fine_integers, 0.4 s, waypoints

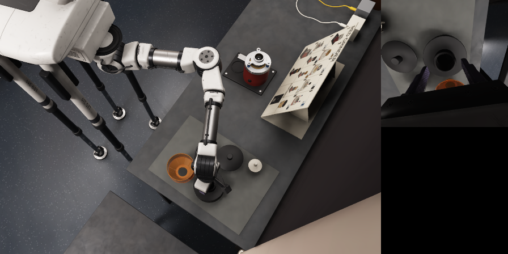R 706 -286 98, 1 0 -100, -13 -99 0, 73. Base. Camera 834 -534 1324, -20 33 -92, 94 34 -8
70585,-28553,9826,-31347,2012,-96,7339,0,0,0

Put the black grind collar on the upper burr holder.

70482,-28630,6212,-31354,2011,-100,7339,-13,-9,-1
